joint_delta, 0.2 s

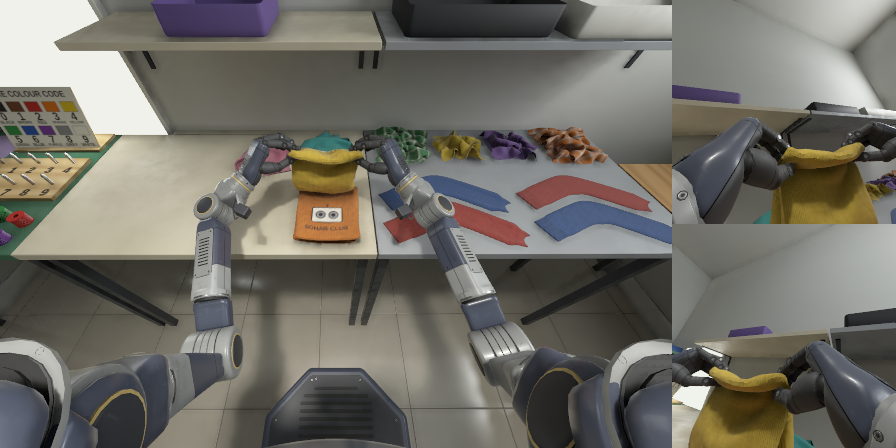R joints 33 32 -47 77 139 -33 -86, 622 -48 953, 52 82 -23, 41 0 91, 3, tips 16 35 125, 23 54 126, 5 53 126, -13 49 122, -27 49 109. L joints 10 26 1 76 108 -53 -70, 625 105 953, 53 -81 -23, -41 0 -91, 3, tips 16 -36 124, 23 -54 126, 4 -55 125, -13 -48 122, -28 -49 110. Torso joints 470. Base. Head 0 52. Camera 109 0 1324, 61 0 -79, 0 -100 0

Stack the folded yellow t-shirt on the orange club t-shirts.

R520463493519483485493497t502527489i497485494m500491496r501498499 L499466505520508491485497t502474489i497515494m500507496r500500500l500500500 B500500500
